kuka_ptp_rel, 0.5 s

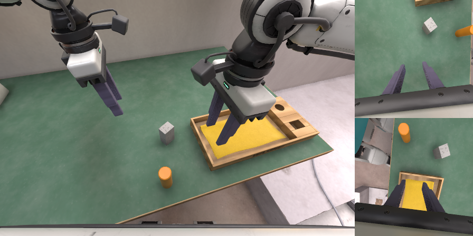R joints 99 36 -83 120 -77 95 -22, 350 -101 127, -1 5 -100, 96 30 0, 50. L joints 130 39 -122 108 -61 74 -17, 433 174 144, 3 -6 -100, -96 -29 -1, 52. Torso joints 297. Base. Head 0 52. Camera 145 0 440, 62 0 -78, 0 -100 0

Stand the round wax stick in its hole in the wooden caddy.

R: PTP_REL {A1 2.81, A2 -20.42, A3 -0.82, A4 0.01, A5 0.80, A6 -2.68, A7 20.10}
R: GRIP(56.6)
L: PTP_REL {A1 1.51, A2 16.39, A3 -1.69, A4 -1.80, A5 -6.59, A6 10.62, A7 -13.87}
L: GRIP(58.6)
